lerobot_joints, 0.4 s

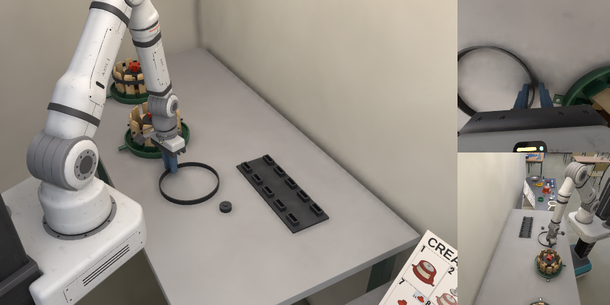R joints -14 40 132 0 9 22, 428 89 18, 0 0 -100, 14 99 0, 20. Torso joints 548. Base. Camera -313 -759 896, 62 51 -60, 62 -78 -2
{"j1.pos": -13.6, "j2.pos": 39.8, "j3.pos": 131.6, "j4.pos": -0.3, "j5.pos": 8.7, "j6.pos": 21.7, "grip.pos": 19, "t1.pos": 548.3, "forward.pos": 0.0, "left.pos": 0.0, "turn_left.pos": 0.0}

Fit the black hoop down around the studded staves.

{"j1.pos": -13.6, "j2.pos": 39.8, "j3.pos": 131.6, "j4.pos": -0.3, "j5.pos": 8.7, "j6.pos": 21.7, "grip.pos": 0, "t1.pos": 548.3, "forward.pos": 0.2, "left.pos": 0.0, "turn_left.pos": 0.0}
